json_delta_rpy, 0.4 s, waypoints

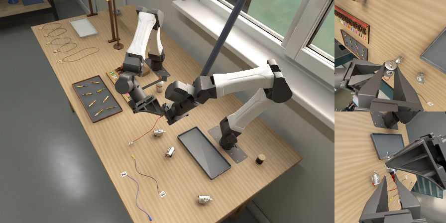R 277 87 119, -17 77 -61, 10 63 77, 22. L 240 110 119, 30 -46 -84, -9 86 -50, 27. Camera 657 628 890, -40 -52 -75, -84 54 6

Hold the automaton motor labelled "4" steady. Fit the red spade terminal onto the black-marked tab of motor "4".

{"right": {"position": {"x": 21.8, "y": -43.3, "z": 7.6}, "rotation": {"roll": -3.0, "pitch": 0.1, "yaw": 0.5}}, "left": {"position": {"x": 3.2, "y": 5.0, "z": -1.6}, "rotation": {"roll": 1.0, "pitch": -0.6, "yaw": 0.1}, "grip": 0.23}}
